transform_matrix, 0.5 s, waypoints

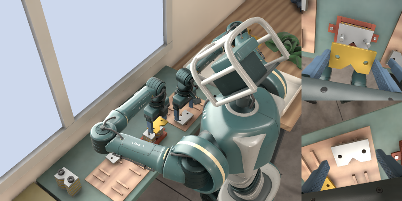R 351 -170 61, 0 0 -100, 7 100 0, 94. L 370 -1 120, -1 0 -100, 0 -100 0, 82. Base. Camera -247 761 1220, 46 -54 -70, -79 -62 -4
right matrix: -0.998 0.069 0.001 0.351 0.069 0.998 -0.005 -0.170 -0.001 -0.004 -1.000 0.061; gripper: 0.094
left matrix: 1.000 0.000 -0.006 0.370 0.000 -1.000 -0.001 -0.001 -0.006 0.001 -1.000 0.120; gripper: 0.082
base: 0.000 0.000 0.000

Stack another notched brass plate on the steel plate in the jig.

right matrix: -0.998 0.068 0.001 0.351 0.068 0.998 0.003 -0.170 0.000 0.003 -1.000 0.032
left matrix: 0.999 0.010 -0.054 0.399 0.007 -0.998 -0.058 0.000 -0.054 0.057 -0.997 0.114; gripper: 0.072
